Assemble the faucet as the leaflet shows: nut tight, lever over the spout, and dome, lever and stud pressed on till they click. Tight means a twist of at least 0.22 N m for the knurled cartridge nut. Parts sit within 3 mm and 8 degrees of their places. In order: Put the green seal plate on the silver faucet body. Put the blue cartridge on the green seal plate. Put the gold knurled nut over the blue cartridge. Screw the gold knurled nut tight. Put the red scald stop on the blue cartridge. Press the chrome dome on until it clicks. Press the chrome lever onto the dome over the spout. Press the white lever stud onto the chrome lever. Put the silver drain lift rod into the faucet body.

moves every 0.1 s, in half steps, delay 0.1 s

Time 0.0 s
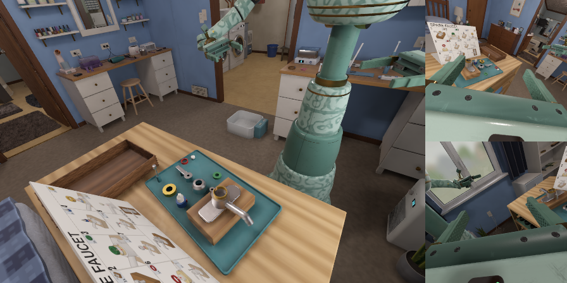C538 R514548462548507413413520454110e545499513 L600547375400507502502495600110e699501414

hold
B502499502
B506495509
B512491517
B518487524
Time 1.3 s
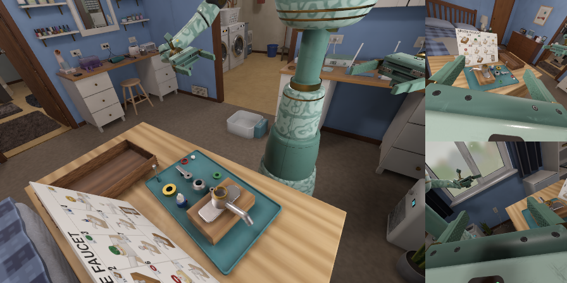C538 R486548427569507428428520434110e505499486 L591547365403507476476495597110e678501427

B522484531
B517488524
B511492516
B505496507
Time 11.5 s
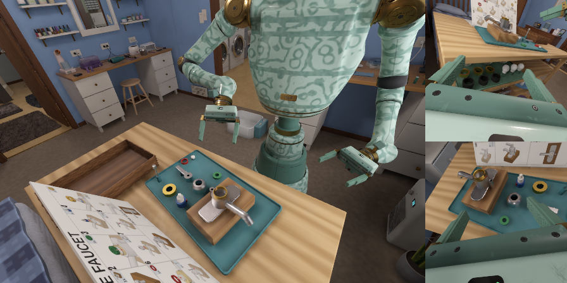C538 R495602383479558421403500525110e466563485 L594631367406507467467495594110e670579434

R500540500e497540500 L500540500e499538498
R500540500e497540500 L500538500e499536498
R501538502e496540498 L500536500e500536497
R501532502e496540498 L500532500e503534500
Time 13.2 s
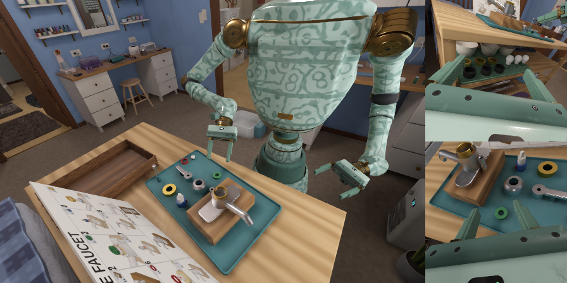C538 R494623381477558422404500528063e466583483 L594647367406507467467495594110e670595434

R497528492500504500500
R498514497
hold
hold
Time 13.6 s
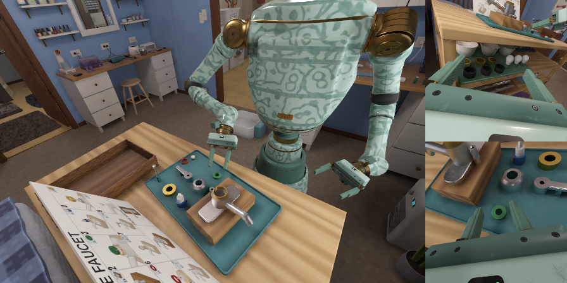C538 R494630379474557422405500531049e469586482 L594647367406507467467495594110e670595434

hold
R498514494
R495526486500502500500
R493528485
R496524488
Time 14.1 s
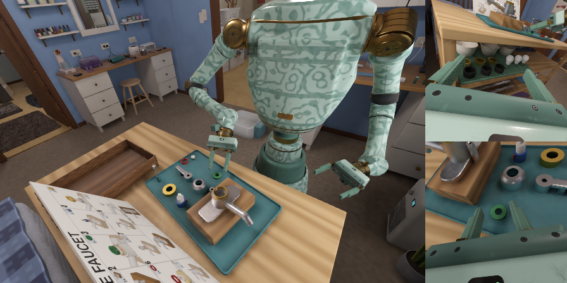C538 R493633378474558422405500532049e470588481 L594647367406507467467495594110e670595434

R498514494
hold
hold
R500500500500500500481
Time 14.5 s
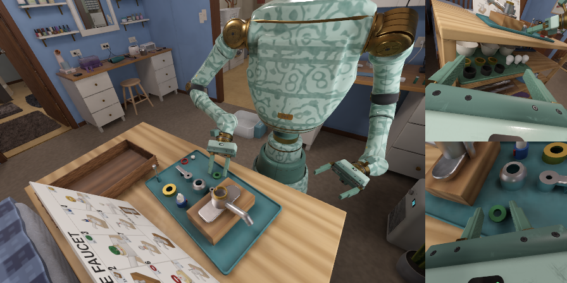C538 R493636376474557422405500532049e471589479 L594647367406507467467495594110e670595434

hold
hold
hold
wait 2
R500476500
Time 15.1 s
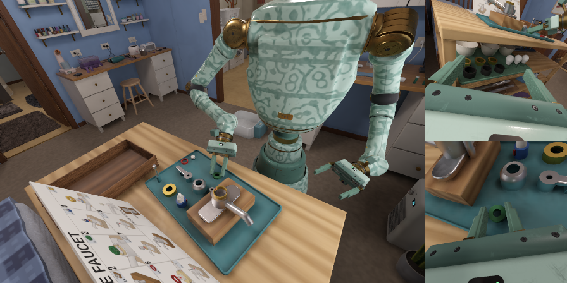C538 R493636376474557422405500532032e471589479 L594647367406507467467495594110e670595434

R500450497
R501430482
R504418462
R507420440500498500500
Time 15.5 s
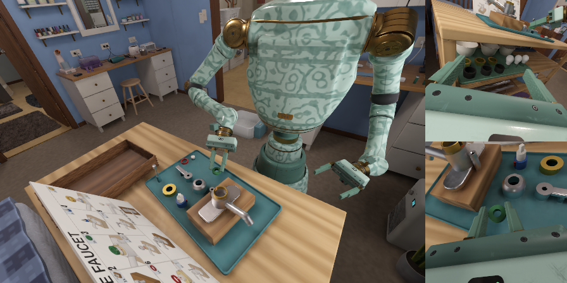C538 R492627374474557422405500532033e469587478 L594647367406507467467495594110e670595434

R507428424
R508436416500498500500
R510438414
R508442416500498500500
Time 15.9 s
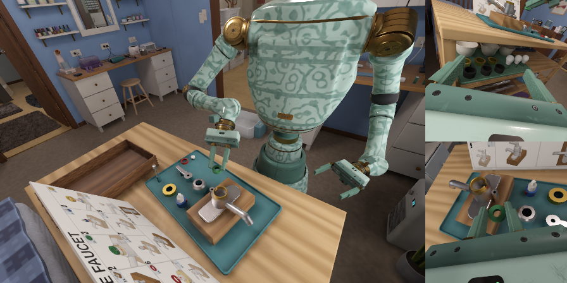C538 R494611359475557422405500531033e470588462 L594647367406507467467495594110e670595434

R508454421
R507484437
R506516458499498498500
R503532480
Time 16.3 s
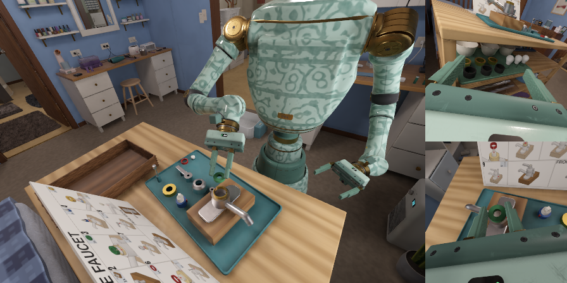C538 R496602341475558422405500530033e473587444 L594647367406507467467495594110e670595434

R499534496
R498522501
R500508503
hold
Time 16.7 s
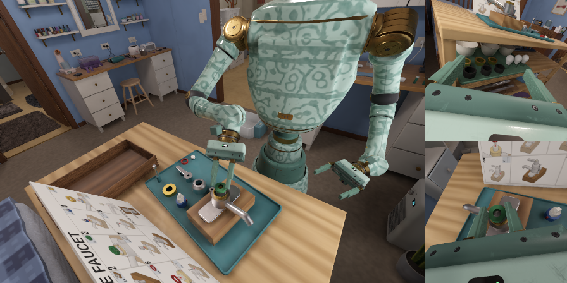C538 R496608339476558422404500529033e474588444 L594647367406507467467495594110e670595434

hold
hold
R499500498
hold
R497504500500500503500
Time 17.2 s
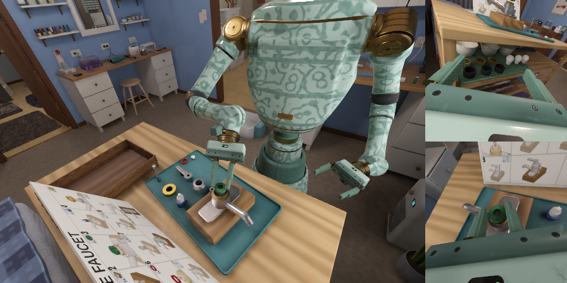C538 R496608339476558422404501529033e474588444 L594647367406507467467495594110e670595434

R498508501
R501510502500500500500
R500508500
R500508500
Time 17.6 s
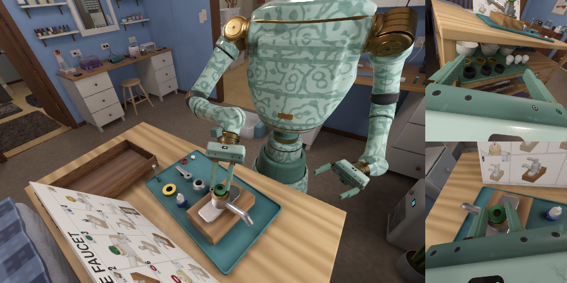C538 R496610339476557422404500529033e475588444 L594647367406507467467495594110e670595434

R500508500
R501508502
R501498502
hold
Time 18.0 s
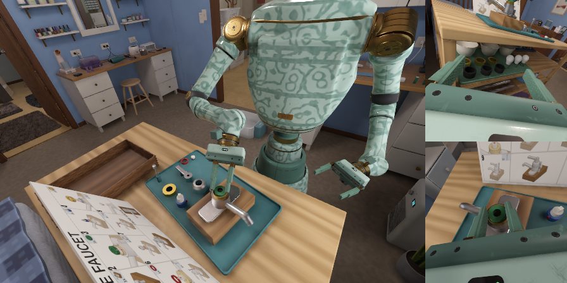C538 R495612338476557421404500529033e475588445 L594647367406507467467495594110e670595434

hold
hold
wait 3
R500498503
R500496503
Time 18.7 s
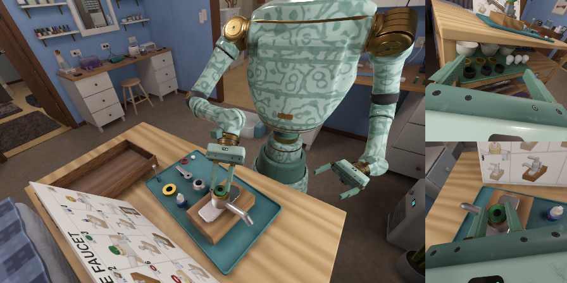C538 R495611338476557422404500529033e475588444 L594647367406507467467495594110e670595434

R500496500
R500498497
R500502497502500499500
R500506500
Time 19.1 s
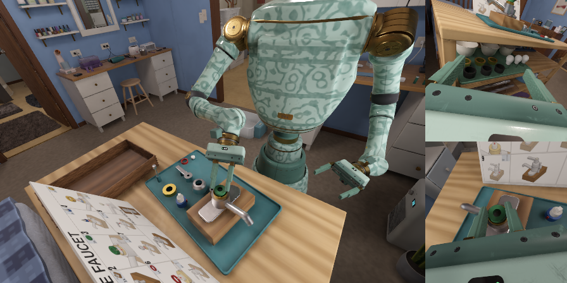C538 R495610338476557422404500529033e475588444 L594647367406507467467495594110e670595434

R498508501
R498508501
R500506500
hold
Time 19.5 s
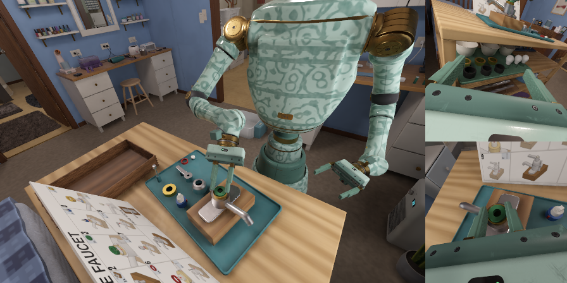C538 R495612338476558422404500529033e475588444 L594647367406507467467495594110e670595434

R500500500
hold
hold
hold
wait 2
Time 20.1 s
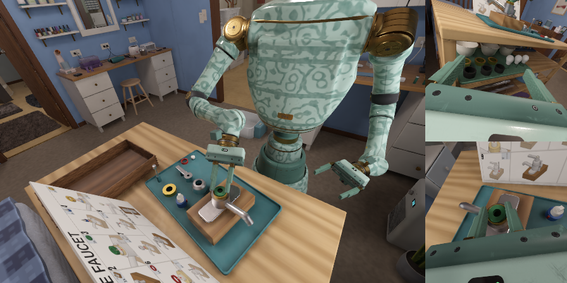C538 R495612338476558422404500529033e475588444 L594647367406507467467495594110e670595434

R500500500500500500512
hold
hold
R501498502
R501494504
